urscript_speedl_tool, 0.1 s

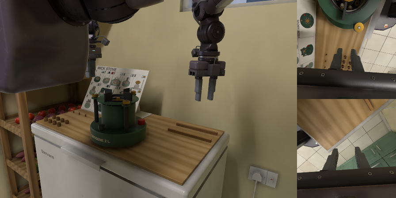R 193 163 665, -1 100 0, 94 1 35, 39. L -259 129 906, 0 100 0, -45 0 -90, 20. Base. Camera 407, 0 25 97, 100 -2 0

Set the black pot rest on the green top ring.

speedl(in_tool([0.000, 0.000, 0.000, 0.00, 0.00, 0.00]), a=5) # right
rq_move(165) # right
speedl(in_tool([-0.219, 0.023, -0.022, 0.00, 0.01, -0.37]), a=5) # left
rq_move(210) # left
set_base([0.000, 0.000, 0.00])
